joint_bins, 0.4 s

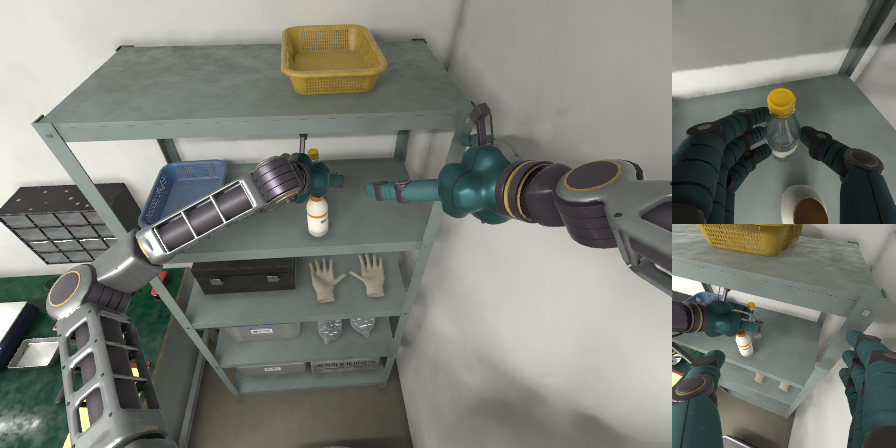R joints 14 -26 9 135 38 17 23, 587 -232 1707, 83 25 -50, 32 -95 7, 202, tips 0 -119 232, 37 116 235, 0 116 235, -37 116 235. L joints 38 81 96 113 51 -81 -34, 849 4 1503, 77 -21 -60, -25 -97 1, 54, tips 0 40 231, 37 -33 233, 0 -43 235, -37 -34 234. Torso joints 420. Camera 57 -6 2123, 69 -5 -72, -7 -100 0

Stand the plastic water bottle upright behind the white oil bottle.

128 128 128 128 128 128 128 255 128 128 128 128 128 128 128 128 128 128 128 128 129 128 128 128 128 128 128 49 128 128 128 128 128 128 128 128 128 128 128 128 128
